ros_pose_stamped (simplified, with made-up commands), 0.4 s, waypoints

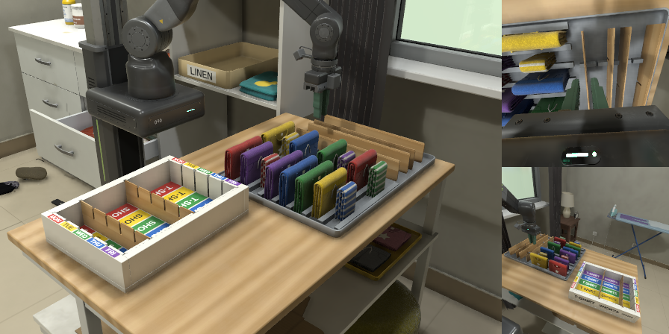R 578 175 133, 0 0 -100, -1 100 0, 18. Base. Camera 1324 -944 638, -59 66 -45, 74 67 1
pose: {position: {x: 0.5777, y: 0.1751, z: 0.1328}, orientation: {x: -0.007, y: 1.000, z: -0.001, w: 0.001}}
gripper: {position: 0.0177}
base: {forward: 0.0000, left: 0.0000, turn_left: 0.000}

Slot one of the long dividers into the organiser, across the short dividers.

pose: {position: {x: 0.6496, y: 0.1754, z: 0.1017}, orientation: {x: -0.007, y: 1.000, z: -0.001, w: 0.001}}
base: {forward: 0.0000, left: -0.0001, turn_left: 0.000}
